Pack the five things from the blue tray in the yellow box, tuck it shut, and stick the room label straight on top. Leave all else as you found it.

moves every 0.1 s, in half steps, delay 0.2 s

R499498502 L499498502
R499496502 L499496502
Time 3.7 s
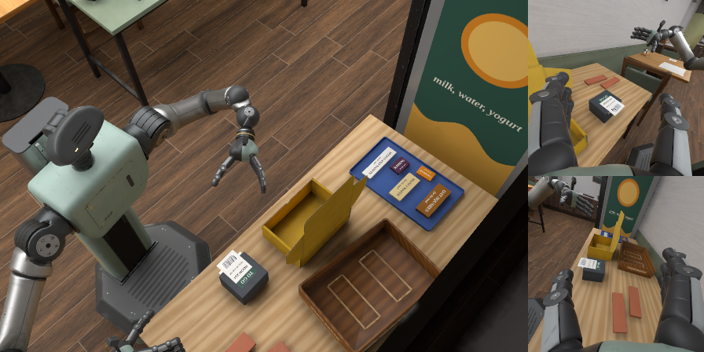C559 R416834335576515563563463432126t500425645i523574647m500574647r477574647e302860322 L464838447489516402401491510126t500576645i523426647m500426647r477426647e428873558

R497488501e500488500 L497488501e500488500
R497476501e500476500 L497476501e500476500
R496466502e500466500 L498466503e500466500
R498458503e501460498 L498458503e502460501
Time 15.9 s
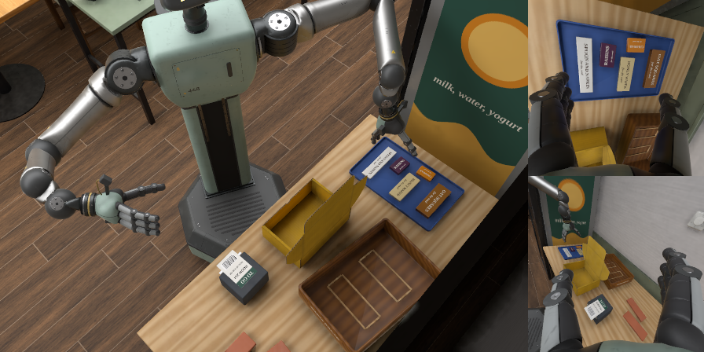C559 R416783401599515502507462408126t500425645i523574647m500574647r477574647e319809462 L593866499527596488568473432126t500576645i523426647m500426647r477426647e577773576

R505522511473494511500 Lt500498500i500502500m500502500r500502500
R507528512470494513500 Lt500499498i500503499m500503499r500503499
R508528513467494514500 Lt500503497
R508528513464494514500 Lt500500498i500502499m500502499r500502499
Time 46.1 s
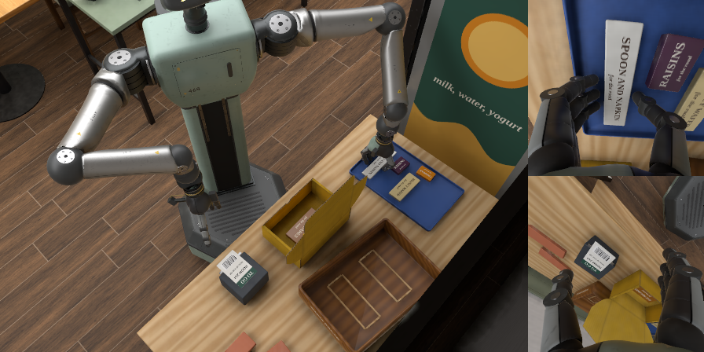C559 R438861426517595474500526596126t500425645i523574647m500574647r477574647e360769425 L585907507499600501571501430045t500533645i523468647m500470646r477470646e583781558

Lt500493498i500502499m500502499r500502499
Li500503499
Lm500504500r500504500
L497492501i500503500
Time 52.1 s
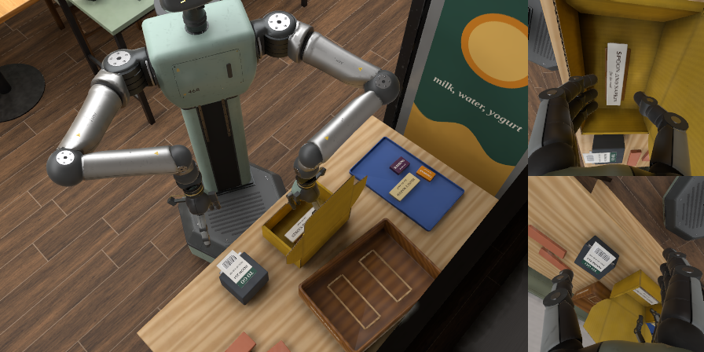C559 R438862426517595474500526596126t500425645i523574647m500574647r477574647e360769425 L517881451502600491571492430056t500538645i523464647m500464647r477464647e572784496

L554496553494466498500e532496574
L557500555496464499500e524498576
L557500555496464499500t500501500
L556498554494464498500
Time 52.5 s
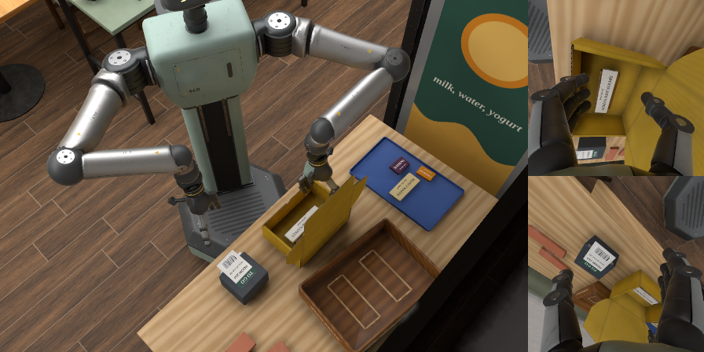C559 R438861426517595474500526596126t500425645i523574647m500574647r477574647e360769425 L529877463508598484583485447077t500548645i523454647m500454647r477454647e580781513

L556498554494464498500
L557500552495464497500
L557500552495464497500
L556498554494464498500
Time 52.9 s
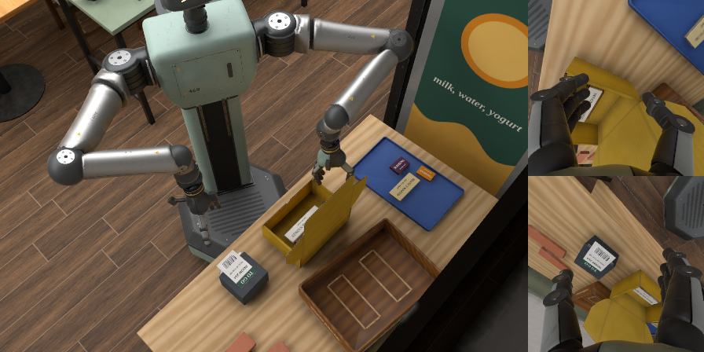C559 R438861426517595474500526596126t500425645i523574647m500574647r477574647e360769425 L542877475513598483595483473078t500549645i523453647m500453647r477453647e584781532

L556498554494464498500
L558500553494464498500
L558500550494464498500
L561506545496464499500
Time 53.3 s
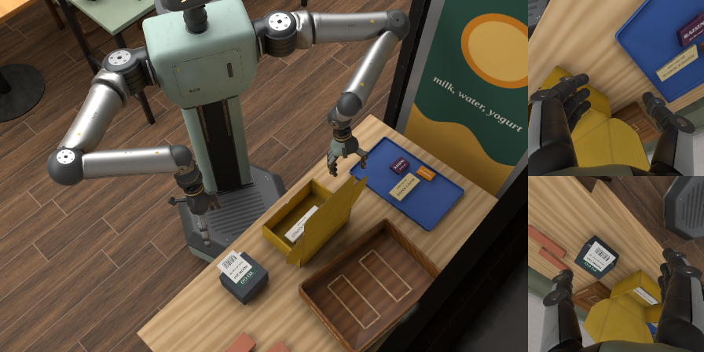C559 R438861426517595474500526596126t500425645i523574647m500574647r477574647e360769425 L555878486519597483598481501078t500549645i523453647m500453647r477453647e584779551

L569512541498464503500
L576520534498466506500
L583528527499466509500
L588534523501466510500e497502515
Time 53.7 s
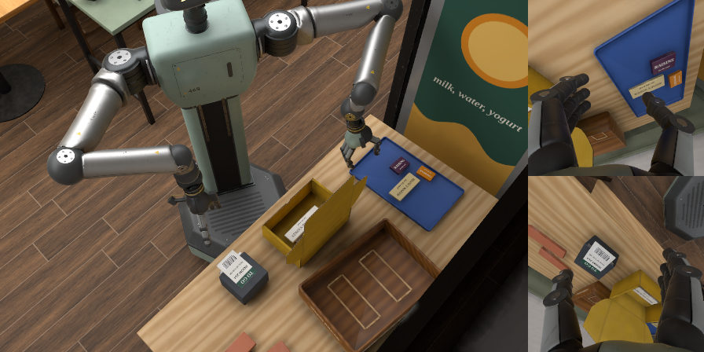C559 R438861426517595474500526596126t500425645i523574647m500574647r477574647e360769425 L569879496523596486594482528078t500549645i523453647m500453647r477453647e581777567

L593538519501464510500e502508501
L593538516499466512500
L581534515499470512500
L560524514500478507500
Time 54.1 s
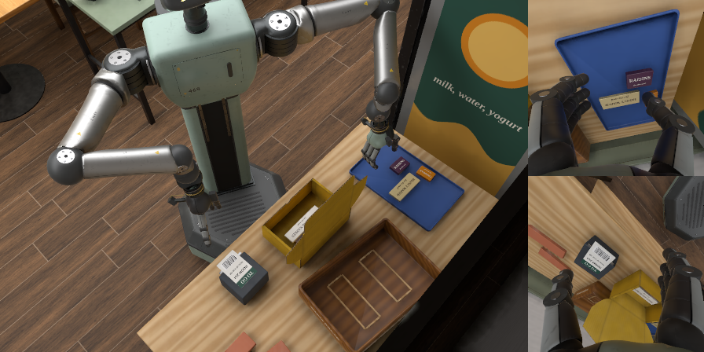C559 R438861426517595474500526596126t500425645i523574647m500574647r477574647e360769425 L589887501519598492585488552078t500549645i523453647m500453647r477453647e579777571

L536512507501486503500
L516504506
L502500501500498500500
L497498501
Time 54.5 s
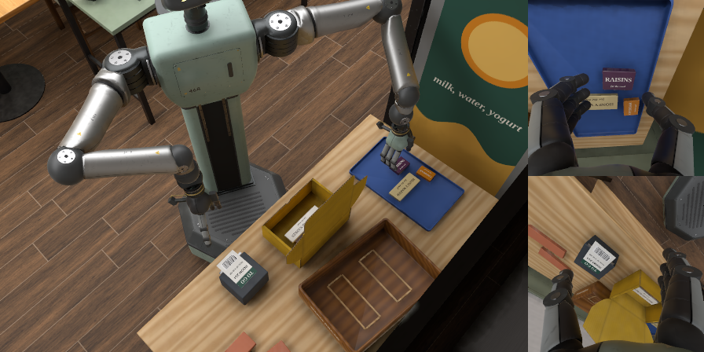C559 R438861426517595474500526596126t500425645i523574647m500574647r477574647e360769425 L603893504514599495575493566078t500549645i523453647m500453647r477453647e581778567

hold
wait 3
L496496502
hold
L497498501
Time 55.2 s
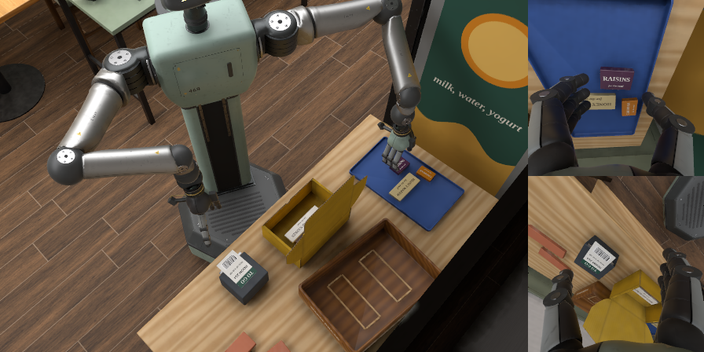C559 R438861426517595474500526596126t500425645i523574647m500574647r477574647e360769425 L604893504514599495574493567078t500549645i523453647m500453647r477453647e581778567

hold
hold
L503508499501500506500
L506520499504500512500
L508536496507500519500
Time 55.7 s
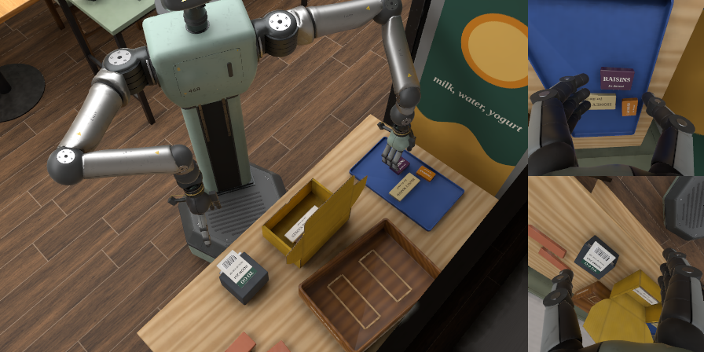C559 R438861426517595474500526596126t500425645i523574647m500574647r477574647e360769425 L603893504514599495574493567078t500549645i523453647m500453647r477453647e581778567

L509546494508500520500
L505544496504500512500
L500536500
L498522503500500500500
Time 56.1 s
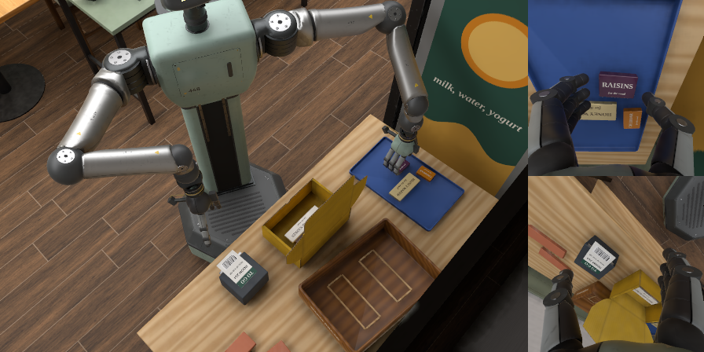C559 R438861426517595474500526596126t500425645i523574647m500574647r477574647e360769425 L605901503501600499575499567078t500549645i523453647m500453647r477453647e583780556

L498510503
hold
hold
L498498499t500498500i500502500m500502500r500502500
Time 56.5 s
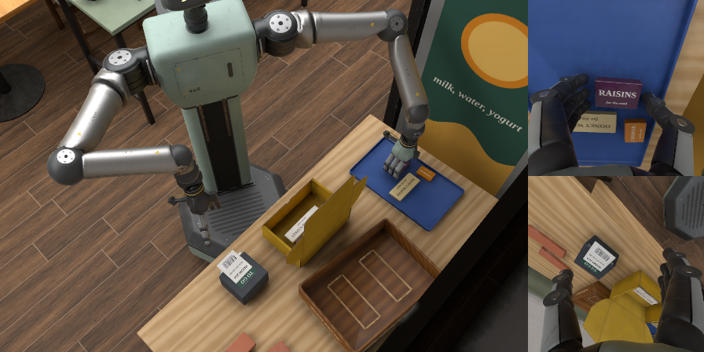C559 R438861426517595474500526596126t500425645i523574647m500574647r477574647e360769425 L605907503499600500575501567078t500549645i523453647m500453647r477453647e584782552

Lt500494500i500505500m500505500r500505500
Lt500491500i500509500m500509500r500508500
Lt500489500i500511500m500511500r500511500
Lt500498500i500502500m500502500r500502500
Lt500494500i500504500m500504500r500504500
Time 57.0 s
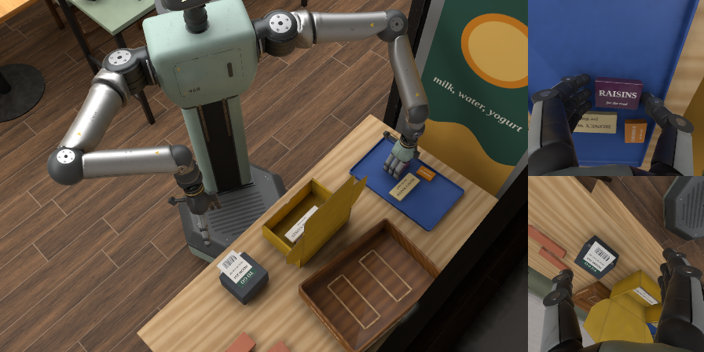C559 R438861426517595474500526596126t500425645i523574647m500574647r477574647e360769425 L605907503499600500575501567070t500545645i523457647m500457647r477457647e584782552

Lt500490499i500505500m500505500r500504500
Lm500506499r500506499
Lt500488498i500507499m500508499r500507499
L497492501i500508499
L496482502
L497464501497500493500
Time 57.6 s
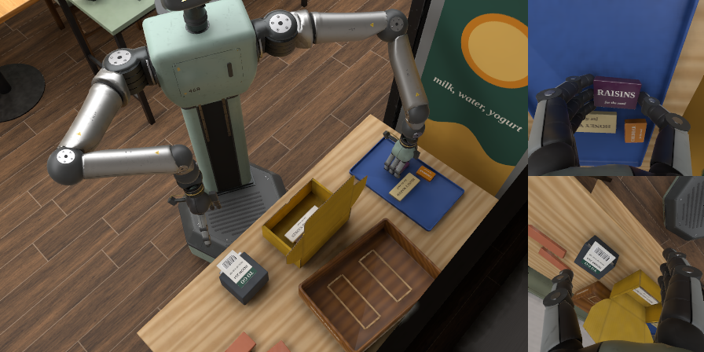C559 R438861426517595474500526596126t500425645i523574647m500574647r477574647e360769425 L606907503499600500575501567061t500540645i523462647m500462647r477463646e584782552

L496452502496500488500
L495452504496500488500
L497460501495500489500
L499478502497500493500
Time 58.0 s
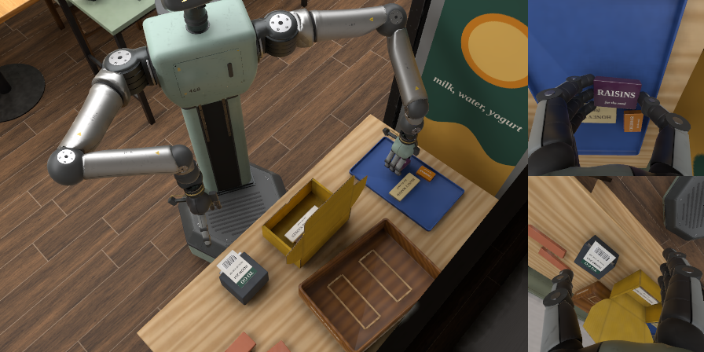C559 R438861426517595474500526596126t500425645i523574647m500574647r477574647e360769425 L605901503504600498575498567060t500540645i523462647m500462647r477463646e583780558

hold
hold
hold
L484490499499506497500
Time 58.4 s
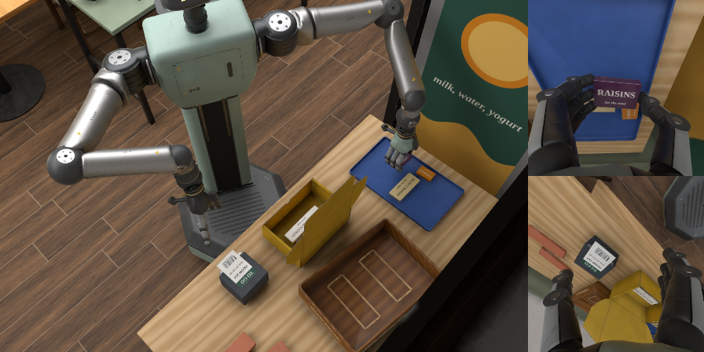C559 R438861426517595474500526596126t500425645i523574647m500574647r477574647e360769425 L605896503509600496575496567060t500540645i523462647m500462647r477463646e582778563

L468482498499514494500
L446472495499524490500
L428464493501532488500
L420462490499534487500
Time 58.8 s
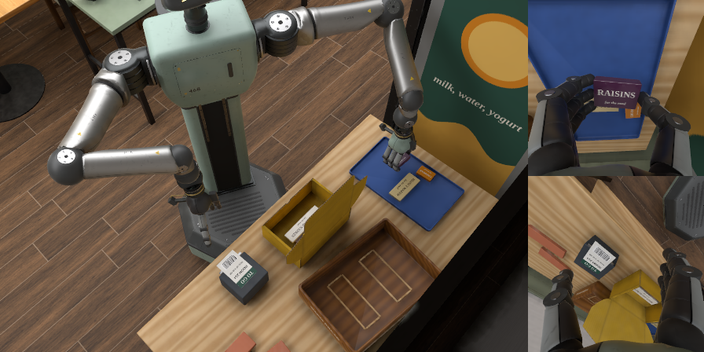C559 R438861426517595474500526596126t500425645i523574647m500574647r477574647e360769425 L602894503510599496578495563060t500540645i523462647m500462647r477463646e581778564

L418462489499536487500e492500516
L420462490499536487500e495502511
L421462488501536488500e501502498
L421466486502536489500
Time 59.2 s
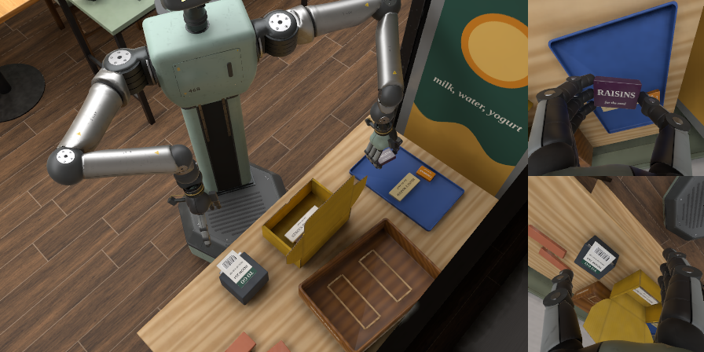C559 R438861426517595474500526596126t500425645i523574647m500574647r477574647e360769425 L586887500518598491590487541060t500540645i523462647m500462647r477463646e580777570

L422470477501536491500
L425478469502536494500
L427486461502536497500
L431492452504536501500
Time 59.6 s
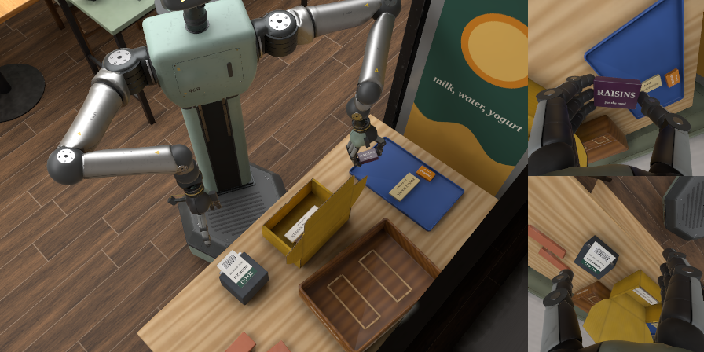C559 R438861426517595474500526596126t500425645i523574647m500574647r477574647e360769425 L569879496523596486597479515060t500540645i523462647m500462647r477463646e581777567

L431496445506538502500
L431498442506538502500
L431498445508536503500e503504394
L434496444506536502500
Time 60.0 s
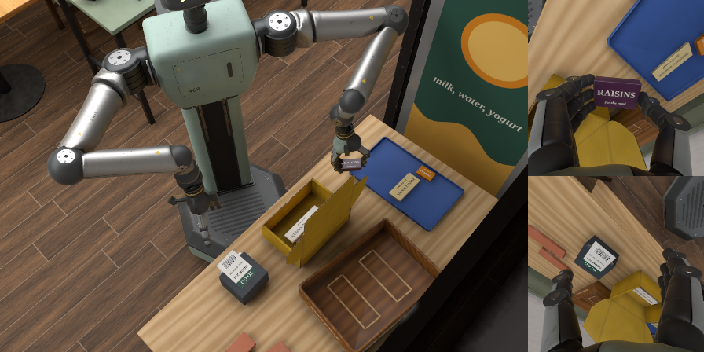C559 R438861426517595474500526596126t500425645i523574647m500574647r477574647e360769425 L554877485519597483597478487060t500540645i523462647m500462647r477463646e584779550

L432496443506538502500
L431498445505538503500
L432498443505538503500
L433500441508536503500
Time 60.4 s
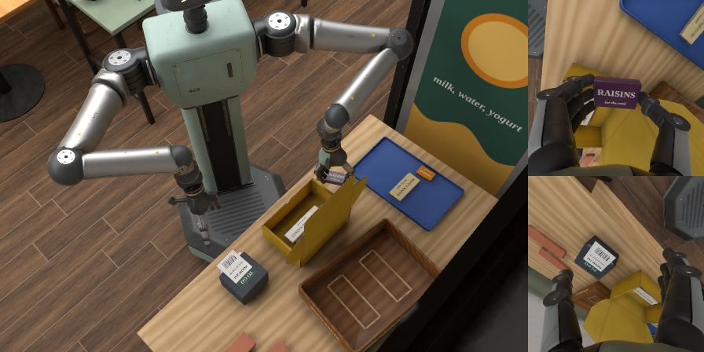C559 R438861426517595474500526596126t500425645i523574647m500574647r477574647e360769425 L540878473513598483589481459060t500540645i523462647m500462647r477463646e583781528

L433504441508534503500
L436518438511526505500e458506405
L441534437516516508500
L452552439519508508500
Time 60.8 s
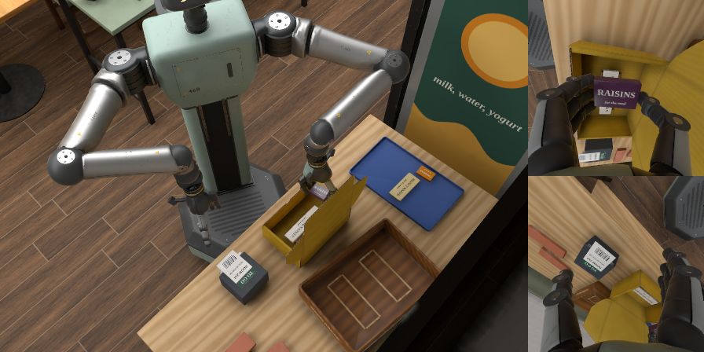C559 R438861426517595474500526596126t500425645i523574647m500574647r477574647e360769425 L525878459506599486575486435060t500540645i523462647m500462647r477463646e578782508

L462566448517502507500
L478570471509500504500
L493568493503500502500
L501548503
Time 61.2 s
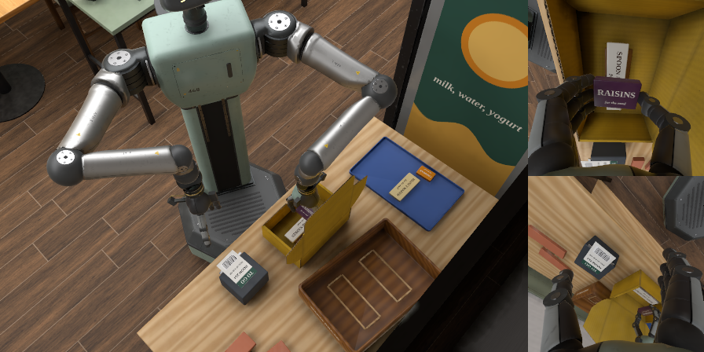C559 R438862426517595474500526596126t500425645i523574647m500574647r477574647e360769425 L514890446500600499570499429060t500540645i523462647m500462647r477463646e566788490

L501522503498500499500t500491499i500505500m500506500r500504500
L501506503t500497500i500502500m500502500r500501500
Lt500501500i500499500m500499500r500499500
hold
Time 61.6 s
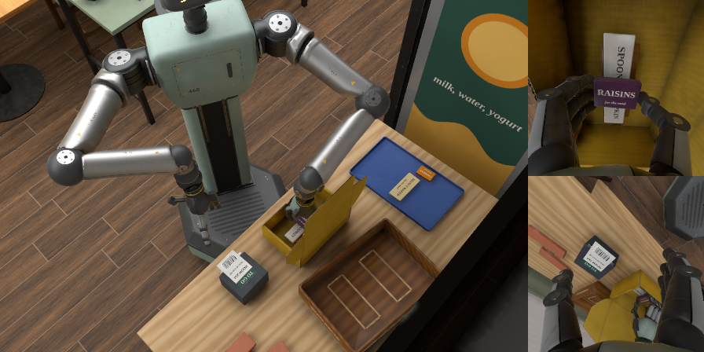C559 R438861426517595474500526596126t500425645i523574647m500574647r477574647e360769425 L514900445499600501570501429060t500540645i523462647m500462647r477463646e563794487

Lt500501500i500499500m500499500r500499500
Lt500501500i500499500m500499500r500499500
Lt500503500i500497500m500497500r500497500
Lt500506500i500494500m500495500r500494500
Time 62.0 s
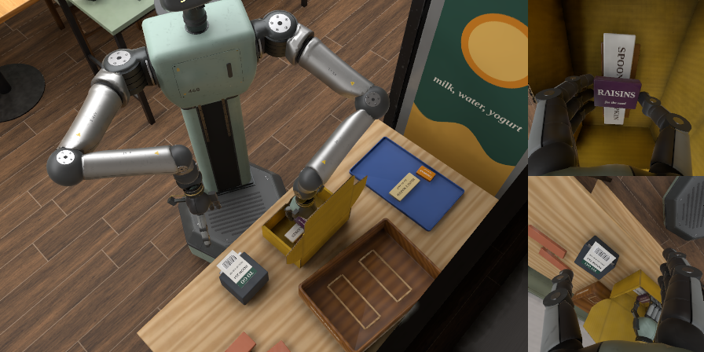C559 R438861426517595474500526596126t500425645i523574647m500574647r477574647e360769425 L514901445500600501570501429063t500542645i523461647m500460647r477461647e563794487

Lt500505500i500495500
Lt500503500
hold
hold
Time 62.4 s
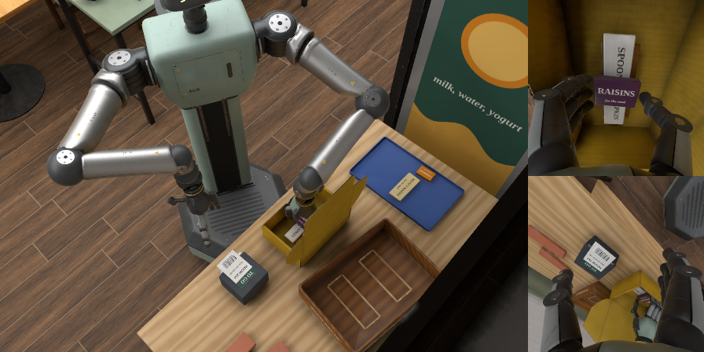C559 R438861426517595474500526596126t500425645i523574647m500574647r477574647e360769425 L514901445500600501570501429071t500546645i523456647m500456647r477457647e563794487

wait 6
L501478503
L502454504t500498500i500502500m500502500r500502500
L508430513496500499500t500499500i500500499m500500499r500501500e520458513
L516420530491500496500t500496500i500502500m500502500r500502500
L530424549484500494500t500499500
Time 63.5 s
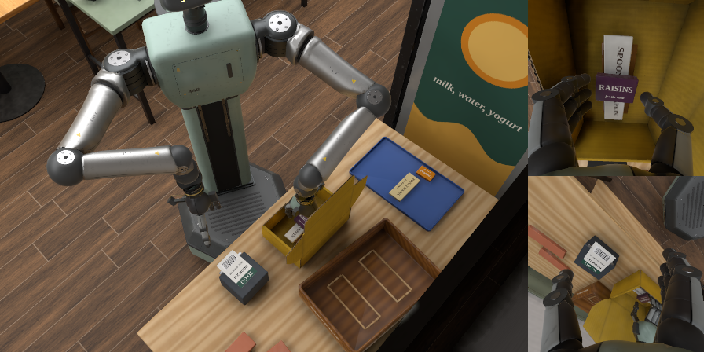C559 R438861426517595474500526596126t500425645i523574647m500574647r477574647e360769425 L514896446500600500570500429073t500546645i523456647m500456647r477456647e565791488

L544440563483500493500i500501500m500501500r500501500
L558460568487498491500t500496500i500503500m500503500r500503500
L567478569492500490500t500499500i500501500m500501500r500501500
L572492569497500491500t500498500i500501500m500501500r500501500
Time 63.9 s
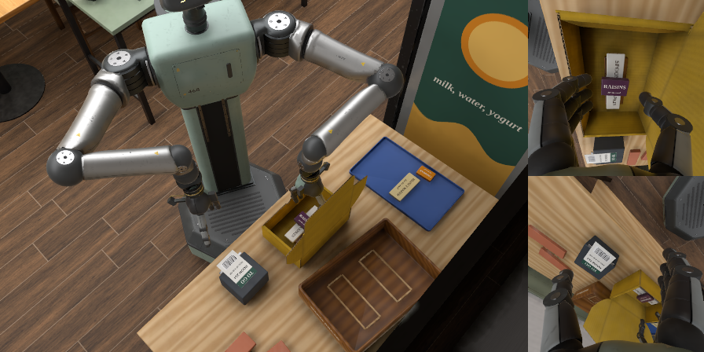C559 R438861426517595474500526596126t500425645i523574647m500574647r477574647e360769425 L520880455503599490570491429069t500544645i523457646m500457646r477457647e574783501

L576498570498500489500t500494500i500504500m500504500r500503500
L576500570499500487500t500498500i500501500m500501500r500501500
L575498571499500487500t500494500i500503500m500503500r500503500
L574498569499498490500t500502500i500499500m500499500r500501500
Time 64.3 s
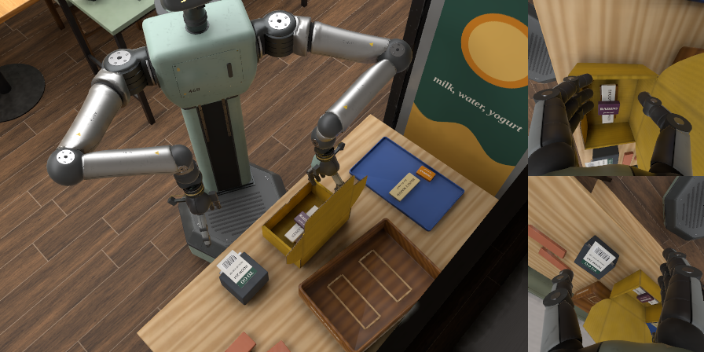C559 R438861426517595474500526596126t500425645i523574647m500574647r477574647e360769425 L537878469511598485569482430065t500542645i523459646m500459646r477459647e582781522

L574500569499498490500t500502500i500499500m500499500
L577502561499500490500i500499500m500499500
L579506550500500493500r500499500
L580512532501500496500
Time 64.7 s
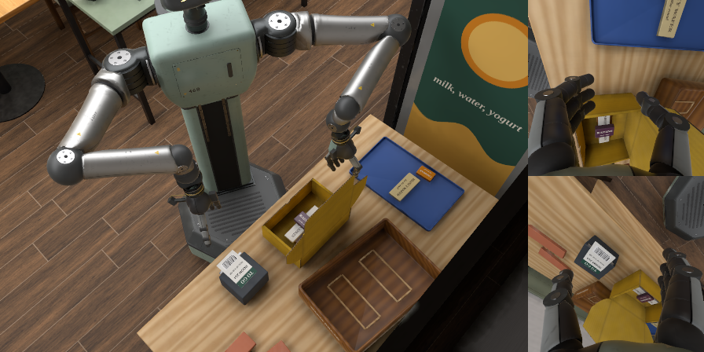C559 R438861426517595474500526596126t500425645i523574647m500574647r477574647e360769425 L553878485518597485568476431062t500540645i523460646m500460646r477461647e584779547

L584518515502500497500
L584524496503500502500
L587528481504500505500
L588532472506500506500
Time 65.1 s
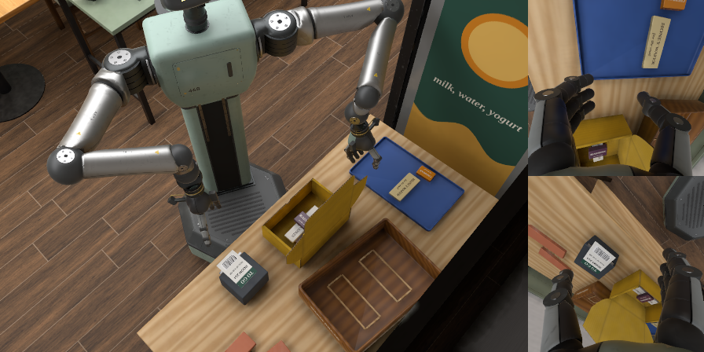C559 R438861426517595474500526596126t500425645i523574647m500574647r477574647e360769425 L572881492522596486567474430064t500541645i523460646m500460646r477460647e582777564

L589532468506500506500
L583530469506500506500
L577528472506500506500
L557520480e508504448
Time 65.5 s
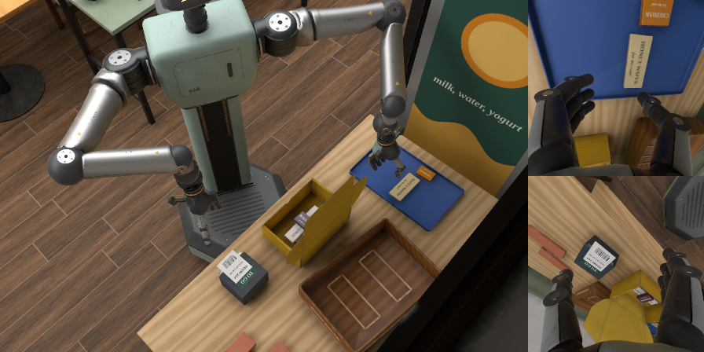C559 R438861426517595474500526596126t500425645i523574647m500574647r477574647e360769425 L592888487517598490568481429064t500541645i523460646m500460646r477460647e583779558

L534510489502500501500e503500466
L516500494
hold
L496498502
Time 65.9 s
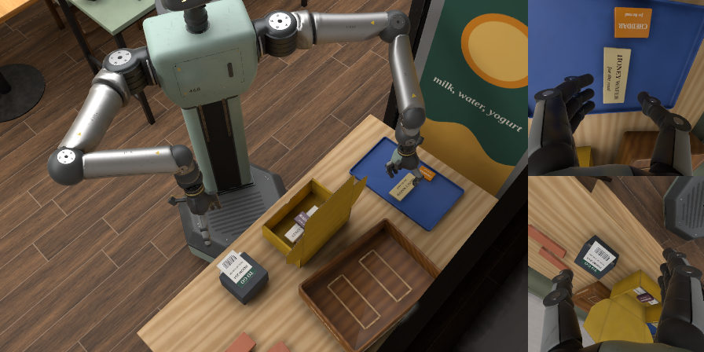C559 R438861426517595474500526596126t500425645i523574647m500574647r477574647e360769425 L605893482514599493568485428064t500541645i523460646m500460646r477460647e584780548

hold
hold
hold
hold
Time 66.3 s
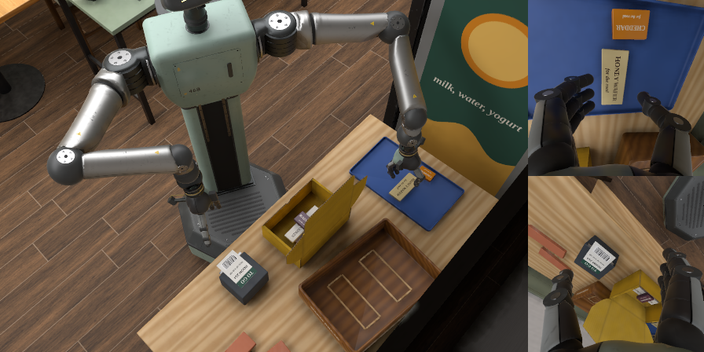C559 R438861426517595474500526596126t500425645i523574647m500574647r477574647e360769425 L606893482514599493568485428064t500541645i523460646m500460646r477460647e584780548

L497496501
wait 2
L497498501
hold
L499504502502500504500
L499514502505500511500
L502528501507500514500
L503542499509500518500
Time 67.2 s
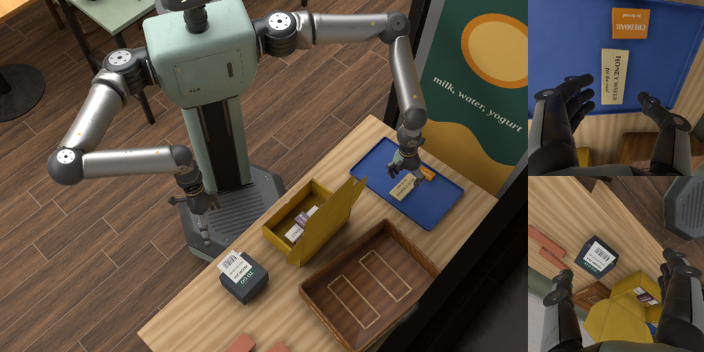C559 R438861426517595474500526596126t500425645i523574647m500574647r477574647e360769425 L606894482513599494569487428064t500541645i523460646m500460646r477460647e584780547

L503546499509500516500
L500540500504502508500
L499528502
L497516501500500500500
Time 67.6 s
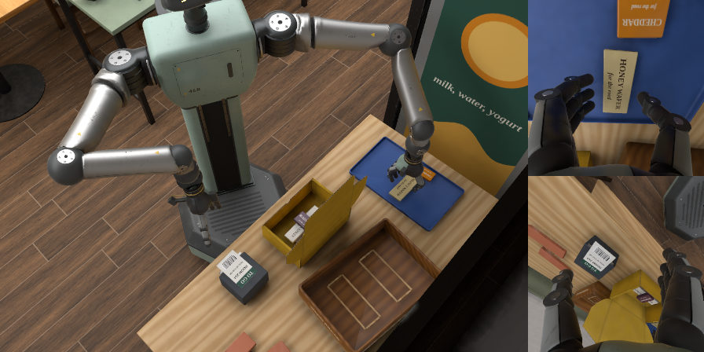C559 R438861426517595474500526596126t500425645i523574647m500574647r477574647e360769425 L606903482500600500569500428064t500541645i523460646m500460646r477460647e584784537

L498506503
hold
hold
L497498501t500498500i500502500m500502500r500502500
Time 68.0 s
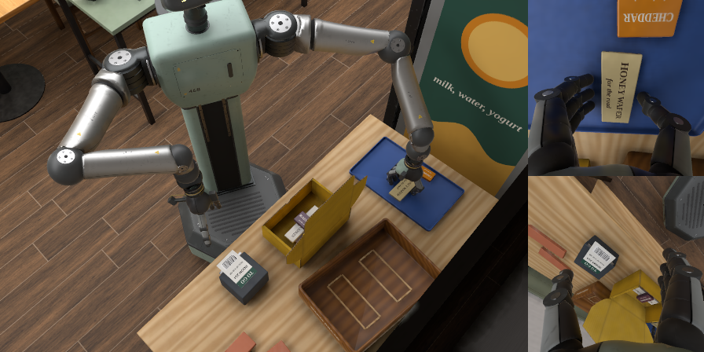C559 R438861426517595474500526596126t500425645i523574647m500574647r477574647e360769425 L606907482499600501569501428064t500541645i523460646m500460646r477460647e584786534

Lt500495500i500505500m500505500r500505500
Lt500491500i500509500m500509500r500509500
Lt500489500i500511500m500511500r500511500
Lt500497500i500501500m500501500r500501500
Lt500493499i500503500m500503500r500502500
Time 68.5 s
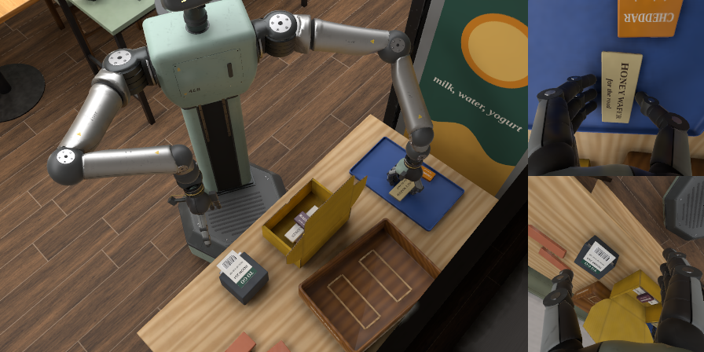C559 R438861426517595474500526596126t500425645i523574647m500574647r477574647e360769425 L606907482499600501569501428054t500537645i523465646m500465646r477465647e584786534

Lt500492498i500502499m500503499r500502499
L498492503r500504499
L499482502i500504500
L497464501497500493500t500494499i500504500m500504500r500504500
